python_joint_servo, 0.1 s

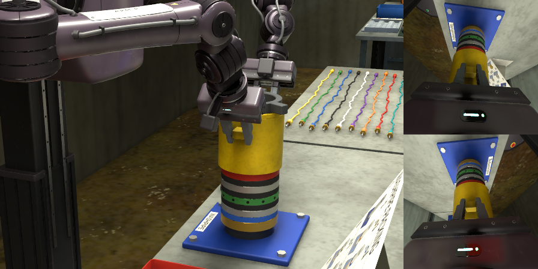R joints 77 58 -80 118 -63 12 59, 422 -78 244, -2 58 -82, -100 -3 0, 24. L joints 99 60 -106 122 -50 15 66, 417 91 242, 1 -56 -83, 100 3 -1, 24. Torso joints 826. Camera 746 -1100 583, -35 89 -30, 93 36 0
right.servo_j([1.345, 1.011, -1.388, 2.058, -1.094, 0.214, 1.036])
right.gripper.move(0.024)
left.servo_j([1.732, 1.056, -1.852, 2.125, -0.870, 0.259, 1.156])
left.gripper.move(0.024)
torso.move(0.826)

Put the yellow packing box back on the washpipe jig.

right.servo_j([1.337, 1.012, -1.393, 2.055, -1.091, 0.206, 1.026])
right.gripper.move(0.000)
left.servo_j([1.725, 1.069, -1.850, 2.127, -0.859, 0.262, 1.138])
left.gripper.move(0.000)
torso.move(0.827)
